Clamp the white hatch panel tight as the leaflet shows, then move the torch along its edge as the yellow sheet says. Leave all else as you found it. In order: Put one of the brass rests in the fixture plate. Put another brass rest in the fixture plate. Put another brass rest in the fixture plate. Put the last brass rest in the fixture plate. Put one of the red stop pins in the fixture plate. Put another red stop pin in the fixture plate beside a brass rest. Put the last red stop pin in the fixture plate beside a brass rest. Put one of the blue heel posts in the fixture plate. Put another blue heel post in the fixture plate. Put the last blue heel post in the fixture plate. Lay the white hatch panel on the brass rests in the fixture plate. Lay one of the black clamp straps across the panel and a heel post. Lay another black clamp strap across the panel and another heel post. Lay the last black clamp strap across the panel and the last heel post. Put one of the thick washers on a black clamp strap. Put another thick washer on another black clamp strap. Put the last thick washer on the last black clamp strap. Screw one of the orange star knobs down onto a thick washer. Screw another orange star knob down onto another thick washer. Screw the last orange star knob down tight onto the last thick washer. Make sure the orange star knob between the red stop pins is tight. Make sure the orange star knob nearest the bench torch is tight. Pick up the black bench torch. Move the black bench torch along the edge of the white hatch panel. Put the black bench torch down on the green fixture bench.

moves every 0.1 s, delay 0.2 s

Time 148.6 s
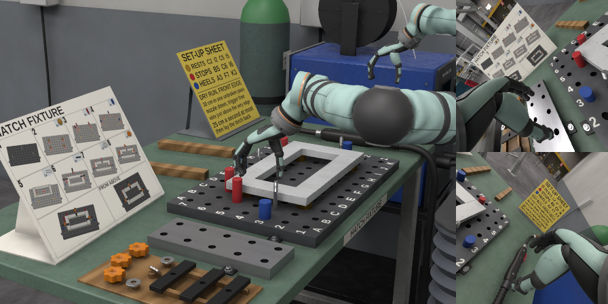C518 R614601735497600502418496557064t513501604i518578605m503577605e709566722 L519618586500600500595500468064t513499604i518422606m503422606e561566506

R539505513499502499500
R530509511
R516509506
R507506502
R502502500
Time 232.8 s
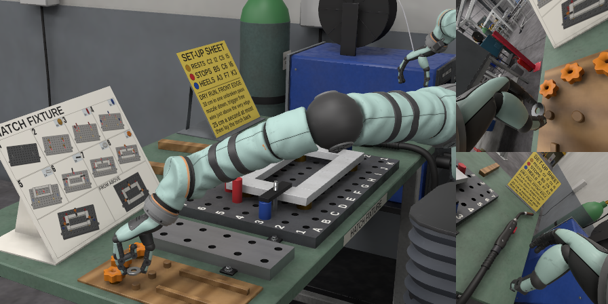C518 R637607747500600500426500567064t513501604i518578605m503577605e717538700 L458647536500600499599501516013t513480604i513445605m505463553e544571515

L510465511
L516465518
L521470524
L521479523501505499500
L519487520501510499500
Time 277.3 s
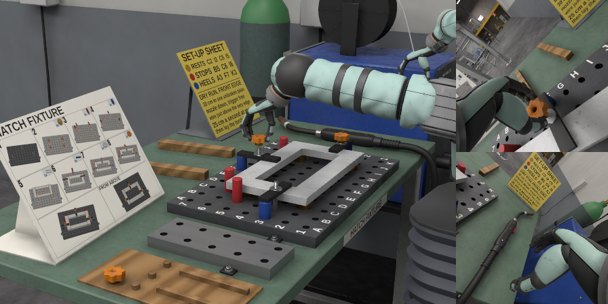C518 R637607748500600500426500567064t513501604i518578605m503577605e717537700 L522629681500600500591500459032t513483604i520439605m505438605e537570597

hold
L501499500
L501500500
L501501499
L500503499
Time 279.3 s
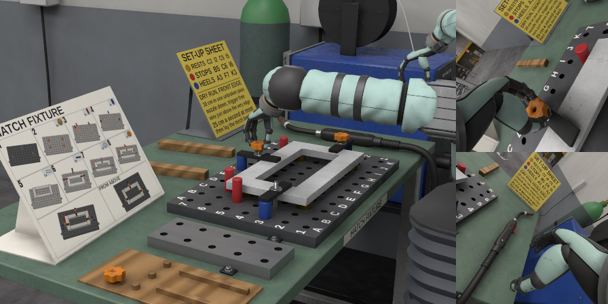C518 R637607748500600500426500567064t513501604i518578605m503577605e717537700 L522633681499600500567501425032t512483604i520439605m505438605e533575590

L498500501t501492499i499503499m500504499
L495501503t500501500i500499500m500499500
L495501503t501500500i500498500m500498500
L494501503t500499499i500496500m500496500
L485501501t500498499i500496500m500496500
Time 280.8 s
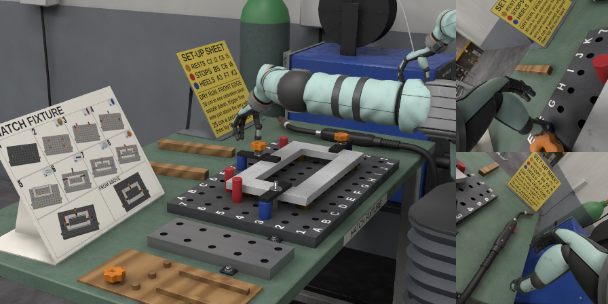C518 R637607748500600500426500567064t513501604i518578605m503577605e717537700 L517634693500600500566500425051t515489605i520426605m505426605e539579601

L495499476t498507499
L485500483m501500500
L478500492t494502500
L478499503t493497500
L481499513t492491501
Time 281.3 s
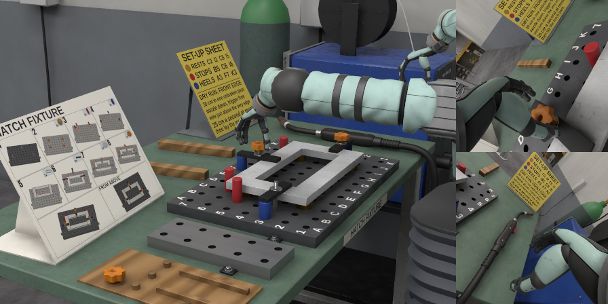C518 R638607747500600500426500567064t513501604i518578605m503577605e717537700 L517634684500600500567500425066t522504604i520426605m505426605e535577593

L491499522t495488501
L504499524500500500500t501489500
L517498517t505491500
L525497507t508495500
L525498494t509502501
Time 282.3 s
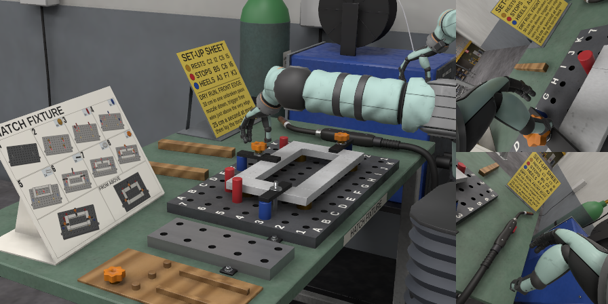C518 R638607748500600500426500567064t513501604i518578605m503577605e717537700 L520634687499600500566501425054t520492604i520426605m506426605e536577596

L478499503t492499500
L483499514t491493500
L493499521t497491500
L505499523t501492501
L517498517t505494501
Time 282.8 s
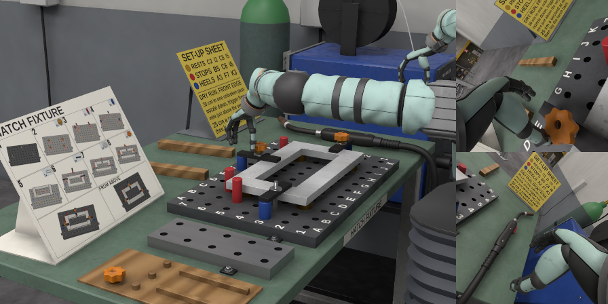C518 R637606747500600500426500567064t513501604i518578605m503577605e717538700 L510635686500600499566500425064t507502604i520426605m506426605e536578595

L524498507t509497501
L524498494t511502501
L519499483t509509501
L507500476t504512500
L497500475t499513499e490496480
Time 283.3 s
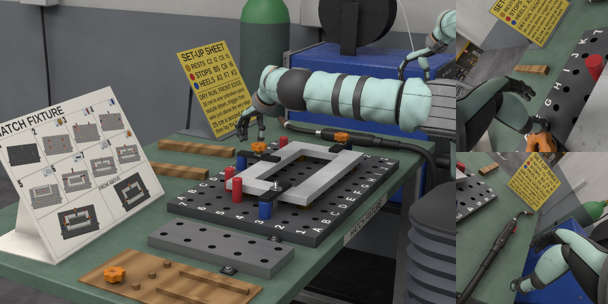C518 R638607748500600500426500567064t513501604i518578605m503577605e717537700 L519634692500600500566500425048t516486604i520426605m506426605e539578600

L494500483t495510499e495496489
L496499493t493507499
Lt492502500
Lt493499500
Lt493497500
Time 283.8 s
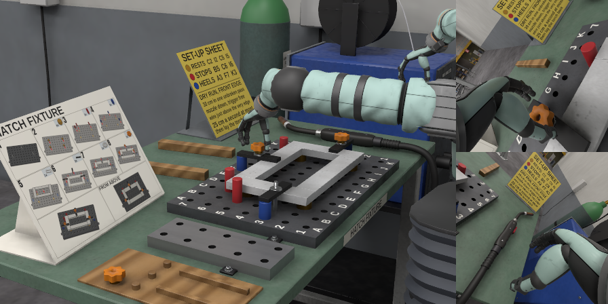C518 R637607747500600500426500567064t513501604i518578605m503577605e717537700 L519635684500600500566500425064t517502604i520426605m506426605e535576593

Lt495496500
L494498497t496495500
L483499495t497494500
L478499500t497493500
L480499510t498491500
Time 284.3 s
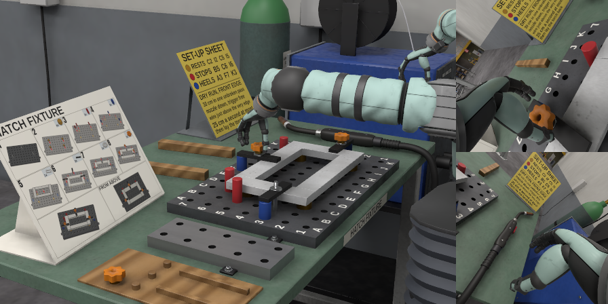C518 R638607748500600500426500567064t513501604i518578605m503577605e717537700 L518635684500600500566500425064t512502604i520426605m506426605e535576593

L489498518t501492501
L501498522t504493501
L513498519t505496501
L522497510t507499501
L524498498t508503501
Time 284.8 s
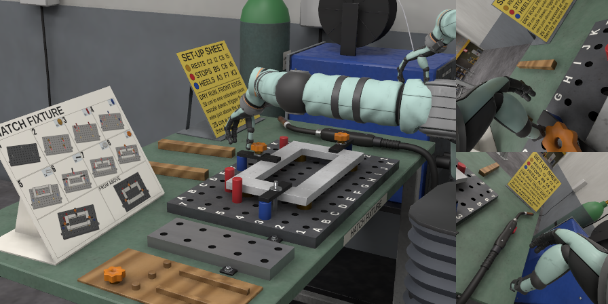C518 R637607748500600500426500567064t513501604i518578605m503577605e717537700 L511635691500600499566499425053t506491604i520426605m506426605e538579599

L520499486t507508500
L511500478t503512500
L498500475t499513499
L487499479t495511499
L478499487t493508499
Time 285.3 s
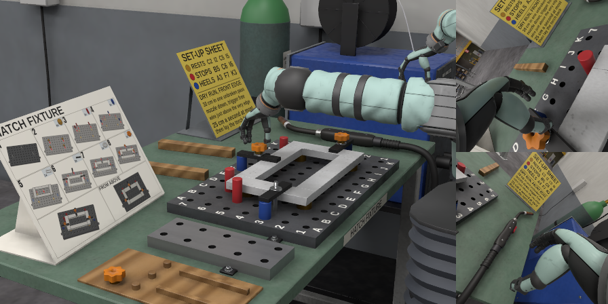C518 R638607748500600500426500567064t513501604i518578605m503577605e717537700 L520635688499600500566500425053t521491605i520426605m506426605e537577597

L475499498500493500500t489500500
L475499507500481500500t491495501e510500522
L484499514500473500500t493490501e517497532
L498499516500470500500t500490501
L512497513500469501500t505491501
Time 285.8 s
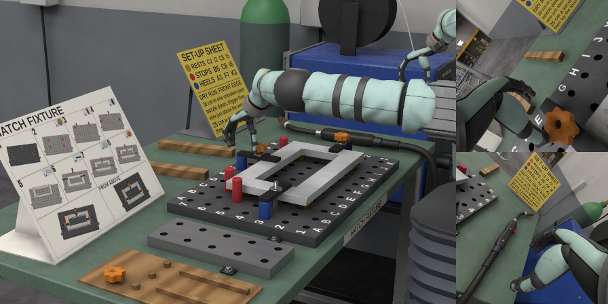C518 R637606747500600500426500567064t513501604i518578605m503577605e717538700 L509635684500600500579499439066t508504603i520426605m506426605e536577596

L524497508500469502500t511495501
L531497495501469501500t512504501
L533498477500469501500t511514501
L522496472500476502500t505511500
L509497483500488501500t501506500
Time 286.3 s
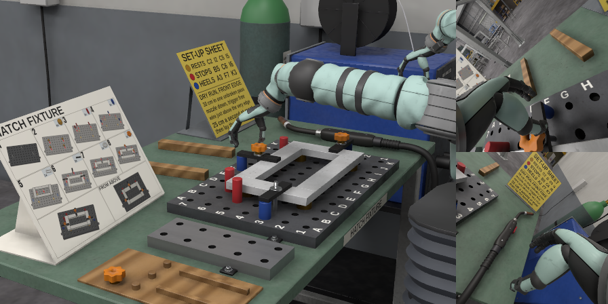C518 R637607748500600500426500567064t513501604i518578605m503577605e717537700 L518635687501600500600499491051t512489604i520426605m506426605e546575610

Lt498502500
hold
hold
hold
L502497498
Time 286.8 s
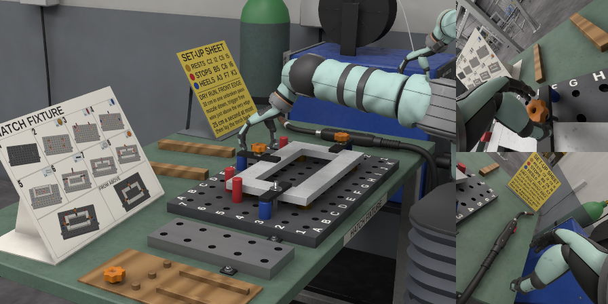C518 R637607748500600500426500567064t513501604i518578605m503577605e717537700 L521635681499600500600501508058t514496604i520426605m506426605e545573610

L502497498
hold
hold
hold
Lt500493500i500506500m500506500
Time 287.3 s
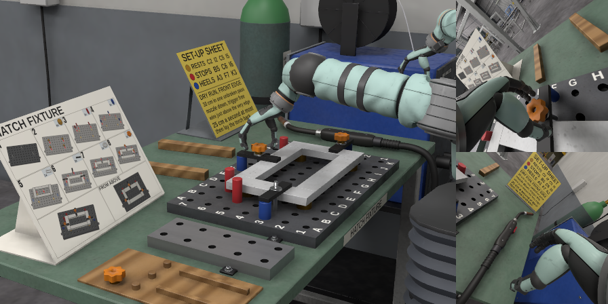C518 R637607748500600500426500567064t513501604i518578605m503577605e717537700 L522634681499600500600501508058t513496604i520426605m506426605e545572610

L501498498t500488500i500512500m500511500
Lt500487500i500512500m500512500
Lt500488500i500512500m500512500
Lt500490500i500512500m500506500
Lt500501500i499501500m499501500
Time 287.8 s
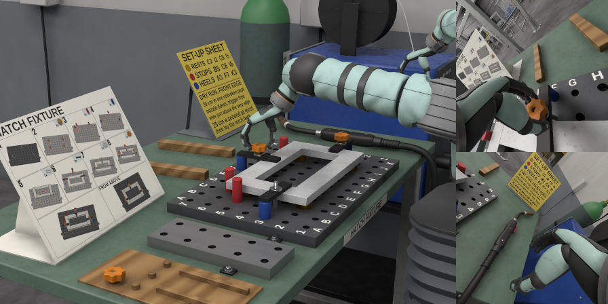C518 R637607748500600500426500567064t513501604i518578605m503577605e717537700 L522634681499600500600501508037t513485604i520436605m506435605e545572610

Lt501487497i498506498m499507497
Lt502472491i498513496m499514495
Lt504462484i498520494m499519492
Lt503465485
Lt502470489i497518495m500518494
hold
Lt501473491i497516496m501517495
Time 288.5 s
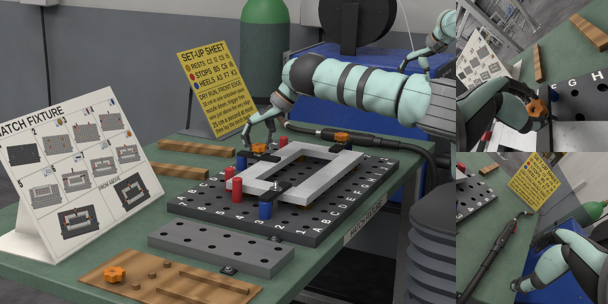C518 R637607748500600500426500567064t513501604i518578605m503577605e717537700 L522634682499600500600501508031t514481604i521439605m504437605e545572610

Lt502469488i498518495m500519494
Lt502465485i497520494m500520493
Lt502464484i497521493m499521492
L501498498500508500500
L501498498500521500500e489498485
L501499497500529499500
L501499497500532499500
L501498498501532500500
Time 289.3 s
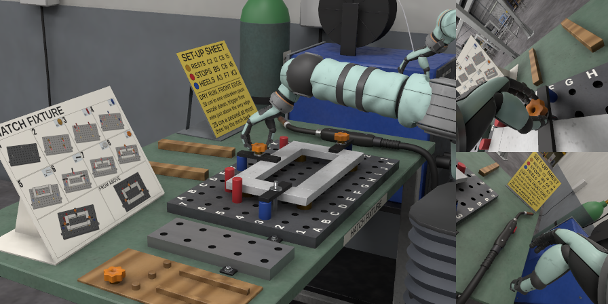C518 R637607748500600500426500567064t513501604i518578605m503577605e717537700 L522634682499600500600501493030t515481604i520439605m503437605e543572607

L501498498501532500500t497465484
L502499498500533500500
L502498499500533499500t494465484
L502498499500533499500
L502498499501533499500t491465485m503520492
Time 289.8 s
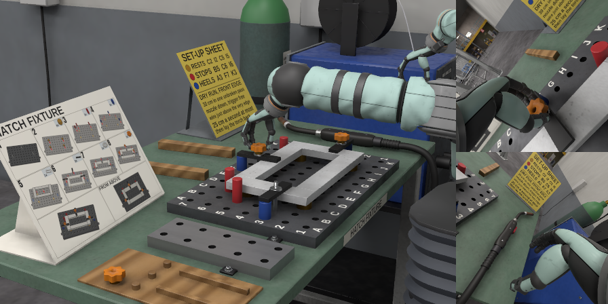C518 R637607748500600500426500567064t513501604i518578605m503577605e717537700 L522634681499600500578501438029t520480604i520439605m502439605e535574593

L500498497501531500500
L498498496501527500500t490467485i498516495m502521491
L496498495500524500500t490469485i499513496
L494498494500523500500t498468483i498515495m498522491
L491499494500522500500
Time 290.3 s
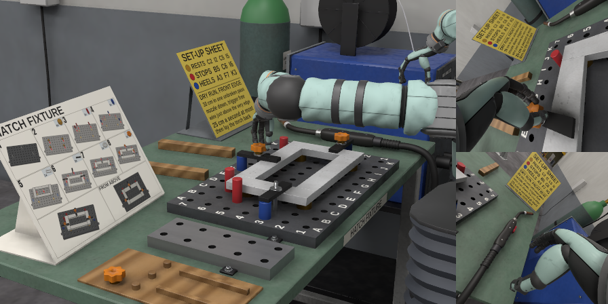C518 R638607748500600500426500567064t513501604i518578605m503577605e717537700 L524634682500600500531501405018t520474603i519448603m506440605e532580586

L491498495500522500500t497475487i498512496m498521492
L491499494500517500500t495485492
L493499492500508500500t494490496m500517494
Lt492496499i500511496m500515494
Lt491503502i500508498m500511496
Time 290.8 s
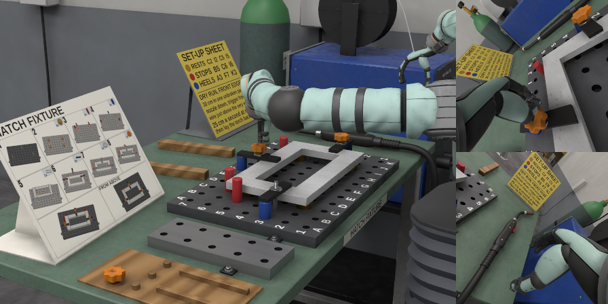C518 R638607748500600500426500567064t513501604i518578605m503577605e717537700 L524634683500600501491501400000t524454596i518451604m505446604e532586586

Lt491508504i500505499m501509497
L494499492499504500500t490513506i500503500m500506499
L494499492499512501500t489515507i500502500m500505499
L494500492499518501500t489517507m500504499
L494500491499521500500t489518507i500502500m500503499
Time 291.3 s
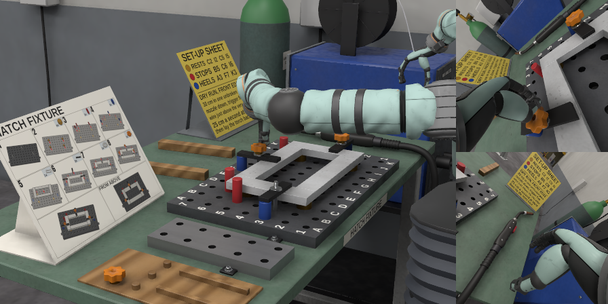C518 R638607748500600500426500567064t513501604i518578605m503577605e717537700 L524634683500600501483501401000t524454597i519449605m505446606e532586587

L494500491499522500500i500502500
L494500491499521500500t489520508i500502499m500502499
L493499491499516500500t489521508i500502499
L493499492499508501500
L493499492t490521509i500504500m500503500
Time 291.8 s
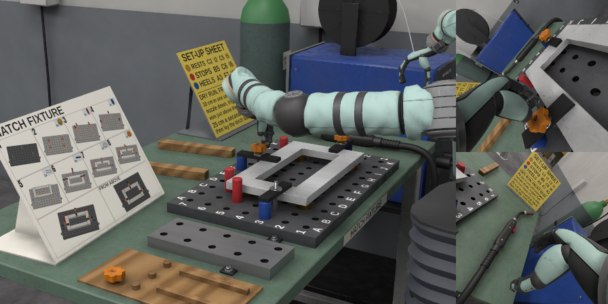C518 R638607748500600500426500567064t513501604i518578605m503577605e717537700 L525634682501600501447501415000t522452596i520447606m505447605e536590594

L493499492500500500500m500502500
Li500504499
hold
Lt491523509i500502499m500500499
Lt491530509i500494500m500493500
Lt491536509i501487500m500485500
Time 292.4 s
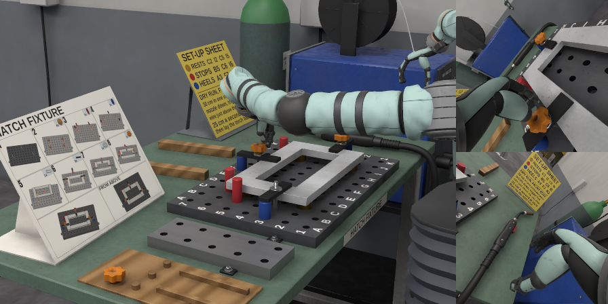C518 R638607748500600500426500567064t513501604i518578605m503577605e717537700 L525634682500600501443501418000t522452596i520447606m505448606e538590597

Li501485499m500484500
Lt489543508i500488499
Lt487553506
Lt485559504m500498500
Lt484564502i499499500
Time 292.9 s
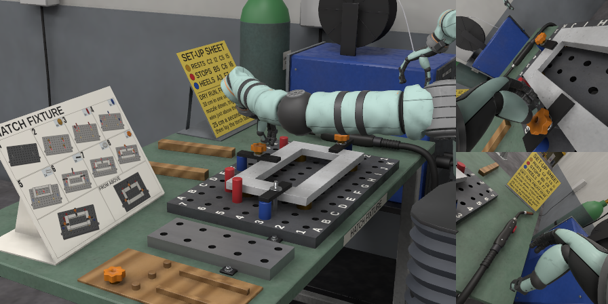C518 R638607748500600500426500567064t513501604i518578605m503577605e717537700 L525634683500600501443501418011t522455595i521431605m505431605e538590597

L488501488t485563500
Lt485561498
Lt486560497
Lt487559497
Lt485559497
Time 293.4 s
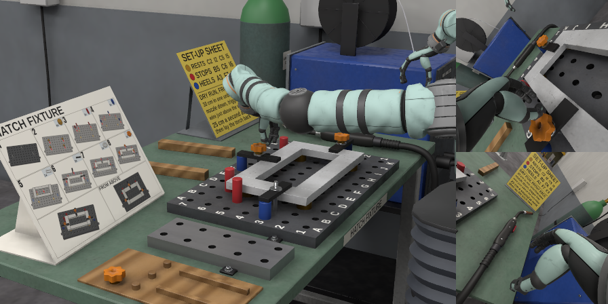C518 R639607749500600500426500567064t513501604i518578605m503577605e717537700 L527633684501600502443502418019t520462601i520430605m505430605e538590597

Lt486557498
Lt484555498
Lt484554498
Lt483555498
Lt483555499
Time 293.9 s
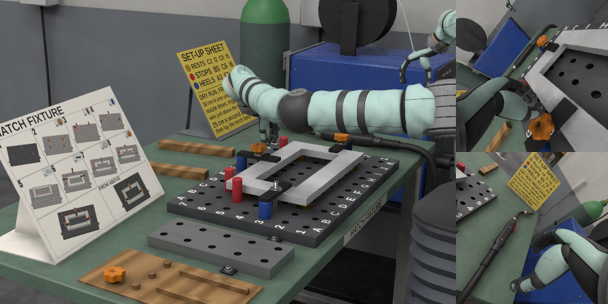C518 R639607748500600500426500567064t513501604i518578605m503577605e716537700 L526633684501600502443502418018t520460600i520430605m505430605e538590597

Lt483552501
Lt482553501
L486499488498497501500t482549502
L486493488498493501500t482550501
L498499496501501500500t482547501i500502500m500501500
L498500496t482544502
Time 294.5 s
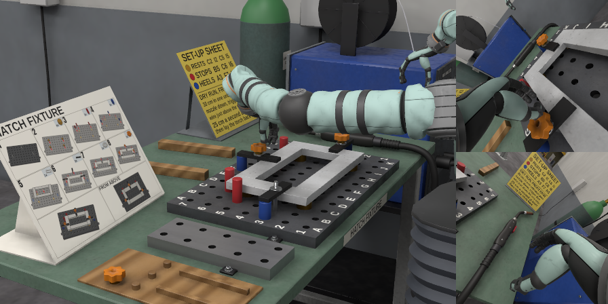C518 R638607748500600500426500567064t513501604i518578605m503577605e716537700 L526633683501600501445501416017t520460598i520430605m505430605e538590597

Lt490525497i500501500
Lt497514498
Lt505498501
Lt509490504
Lt509489504
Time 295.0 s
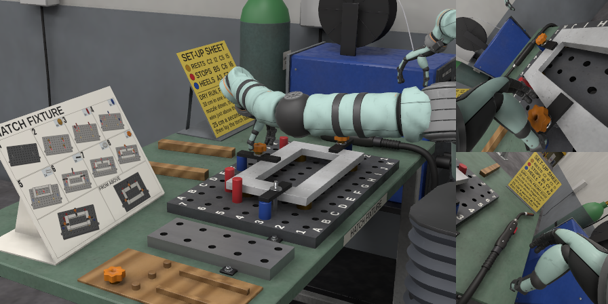C518 R637607747500600500426500567064t513501604i518578605m503577605e716538700 L524634682501600502444502417058t503502600i520431605m505431605e538590597

Lt508489502
Lt508488501
Lt508488501
Lt508492501i500497500m500497500
L501498499t507493501i500495500m500495500
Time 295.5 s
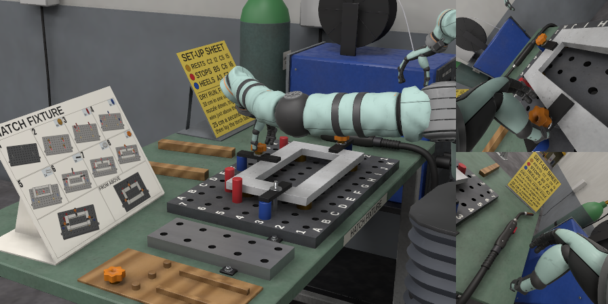C518 R637606747500600500426500567064t513501604i518578605m503577605e717537700 L525634682501600502443502418053t509496604i520431605m505431605e538590597

L498498498t506493501i500496500
L496498497t502494500
L495498497
L496496497t499496500
L499493498t497498500
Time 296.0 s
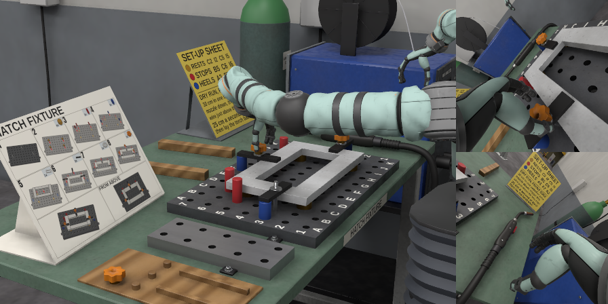C518 R638607748500600500426500567064t513501604i518578605m503577605e717537700 L523633682501600502443502418053t517492605i520427605m506426605e538590597

L501490498t496500500
L501488498t496501500
L500486498t497503500
L500484498t498504500
L501488498
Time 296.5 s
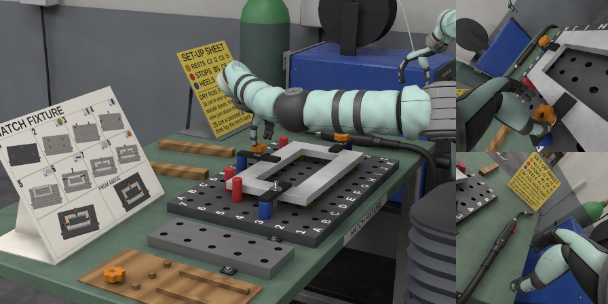C518 R637607748500600500426500567064t513501604i518578605m503577605e717537700 L523630682501600502443502418051t514491605i520427605m506426605e538588597

L501494498
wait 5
L500499498
hold
hold
L497499492500496500500i500502500m500501500
